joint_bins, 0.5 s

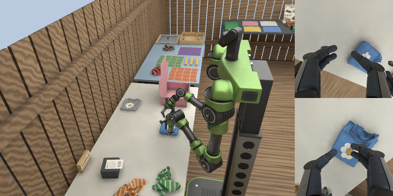R joints 19 -16 132 36 -79 128, 429 -262 127, 22 0 -98, -79 -59 -17, 34, tips 0 -26 146, 12 25 147, -12 25 147. L joints -45 -5 124 5 -69 162, 394 -76 136, 22 -6 -97, 49 -85 16, 34, tips 0 26 146, 12 -25 147, -12 -25 147. Torso joints 646. Base. Camera 152 1161 1299, 24 -79 -56, -97 -24 -7

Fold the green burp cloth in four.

104 129 130 114 132 146 71 128 127 128 128 128 128 128 129 128 146 114 145 130 122 130 71 128 128 128 128 127 128 128 127 128 128 128 128 128
